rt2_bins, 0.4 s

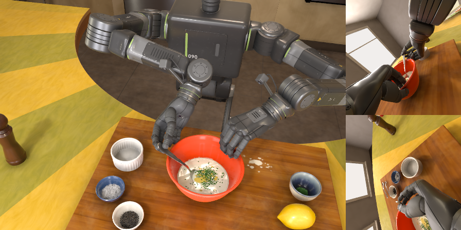R 590 -20 158, 98 14 -11, 0 -63 -78, 3, tips 15 37 125, 24 56 125, 6 54 126, -10 40 66, -21 39 60. L 525 139 123, 23 -29 -93, -58 73 -38, 2, tips 15 -38 125, 21 -57 126, 4 -53 125, -12 -53 122, -27 -55 109. Camera 1064 116 720, -71 -17 -68, -24 97 1

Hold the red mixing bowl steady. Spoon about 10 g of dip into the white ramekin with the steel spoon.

0 128 128 128 128 128 128 255 129 139 124 127 123 127 127 123 126 128 128 127 128 128 127 128 128 128 128 128 128 254 130 107 118 127 139 123 128 132 125 128 130 128 128 130 128
